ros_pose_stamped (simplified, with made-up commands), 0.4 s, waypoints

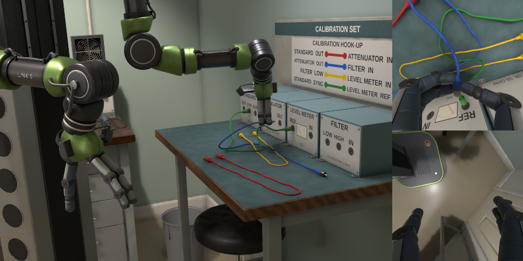R 216 -232 928, 22 -2 -97, 97 -9 23, 126, tips 0 -75 146, 12 74 147, -12 74 147. L 381 469 922, 5 0 -100, -21 98 -1, 5, tips 0 11 126, 12 -11 130, -12 -12 131. Base. Camera 707 -903 1257, -37 90 -24, 93 37 -5
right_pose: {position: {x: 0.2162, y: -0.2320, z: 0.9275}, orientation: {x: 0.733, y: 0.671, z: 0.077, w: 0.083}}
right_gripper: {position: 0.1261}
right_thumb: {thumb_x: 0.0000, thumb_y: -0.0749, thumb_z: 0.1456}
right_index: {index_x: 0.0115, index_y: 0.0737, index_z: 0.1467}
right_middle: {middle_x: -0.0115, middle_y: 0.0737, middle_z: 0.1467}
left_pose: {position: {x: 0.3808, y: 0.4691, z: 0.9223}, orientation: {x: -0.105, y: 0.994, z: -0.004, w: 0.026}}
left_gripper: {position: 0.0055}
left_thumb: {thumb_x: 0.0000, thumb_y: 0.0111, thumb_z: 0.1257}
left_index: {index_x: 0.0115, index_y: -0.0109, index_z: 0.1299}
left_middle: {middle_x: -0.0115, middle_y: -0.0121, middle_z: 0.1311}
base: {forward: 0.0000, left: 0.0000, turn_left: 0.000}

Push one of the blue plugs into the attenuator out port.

right_pose: {position: {x: 0.2162, y: -0.2319, z: 0.9275}, orientation: {x: 0.733, y: 0.671, z: 0.077, w: 0.083}}
right_index: {index_x: 0.0115, index_y: 0.0736, index_z: 0.1467}
right_middle: {middle_x: -0.0115, middle_y: 0.0736, middle_z: 0.1468}
left_pose: {position: {x: 0.3611, y: 0.5323, z: 0.9053}, orientation: {x: -0.259, y: 0.966, z: 0.002, w: 0.021}}
left_gripper: {position: 0.0000}
left_thumb: {thumb_x: 0.0000, thumb_y: -0.0001, thumb_z: 0.1190}
left_index: {index_x: 0.0115, index_y: -0.0001, index_z: 0.1237}
left_middle: {middle_x: -0.0115, middle_y: 0.0007, middle_z: 0.1233}
